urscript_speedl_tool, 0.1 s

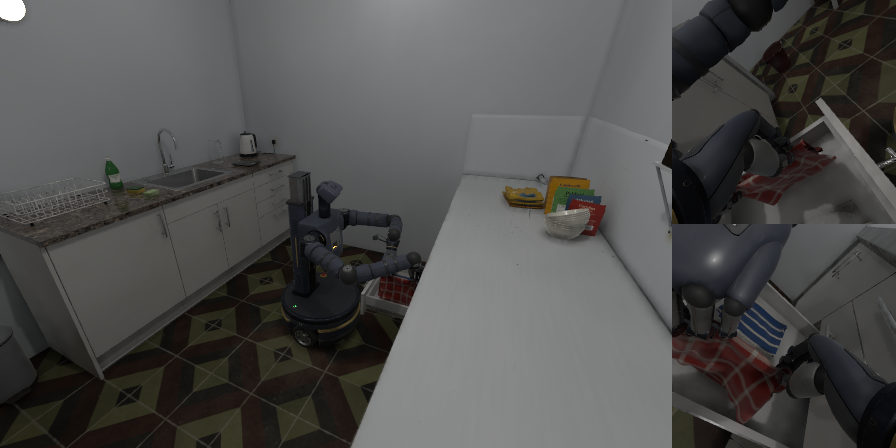R 391 929 1321, 4 100 -2, 42 0 91, 0, tips 17 46 122, 22 59 126, 4 55 124, -13 51 121, -27 53 109. L 257 922 1383, 4 100 -2, 42 0 91, 0, tips 17 -37 124, 22 -52 126, 5 -52 126, -12 -47 122, -28 -49 109. Base. Camera 1525, -1 41 91, 100 1 0

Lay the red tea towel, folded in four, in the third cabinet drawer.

speedl(in_tool([0.008, 0.030, 0.059, 0.00, 0.00, 0.00]), a=5) # right
rq_move(255) # right
set_thumb([0.000, 0.000, 0.000]) # right
set_index([0.000, 0.000, 0.000]) # right
set_middle([0.000, 0.000, 0.000]) # right
set_ring([0.000, 0.000, 0.000]) # right
set_little([0.000, 0.000, 0.000]) # right
speedl(in_tool([0.004, 0.035, 0.060, 0.00, 0.00, 0.00]), a=5) # left
rq_move(255) # left
set_thumb([0.000, 0.000, 0.000]) # left
set_index([0.000, 0.000, 0.000]) # left
set_middle([0.000, 0.000, 0.000]) # left
set_ring([0.000, 0.000, 0.000]) # left
set_little([0.000, 0.000, 0.000]) # left
set_base([0.000, 0.000, 0.00])
